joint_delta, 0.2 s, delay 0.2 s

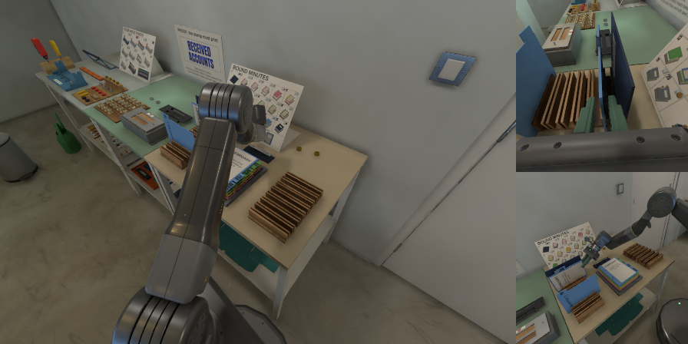R joints 58 67 58 -105 -55 -112, 622 -547 903, 86 12 -50, 12 -99 -3, 18. Torso joints 419. Base. Head -44 45. Camera -110 -60 1462, 50 -49 -71, -70 -72 0

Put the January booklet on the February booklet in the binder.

R489511489506512506482 B500500500
